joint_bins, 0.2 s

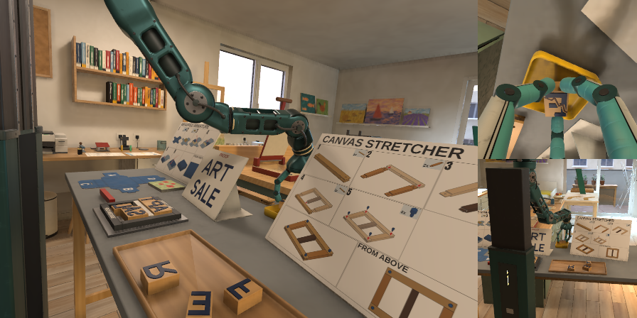R joints 13 29 63 18 -58 155, 587 -85 53, -5 4 -100, -99 -14 4, 37, tips 0 -12 153, 11 6 152, -49 28 153. Torso joints 780. Base. Camera 104 -654 271, 44 89 -14, 90 -43 7

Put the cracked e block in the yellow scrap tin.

128 130 112 131 142 122 39 128 128 128 128 128 128 128 128 128 128 128 128 128
